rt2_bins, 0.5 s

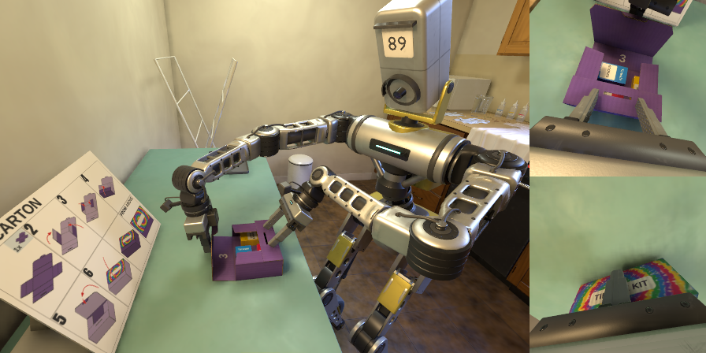R 593 -164 41, -12 8 -99, -53 -85 0, 0. L 435 -92 71, 60 -26 -76, -40 -92 0, 66. Base. Camera 777 364 526, -51 -74 -44, -83 56 3

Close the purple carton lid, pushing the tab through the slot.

0 106 138 150 134 106 92 255 128 128 128 128 128 128 102 128 128 128
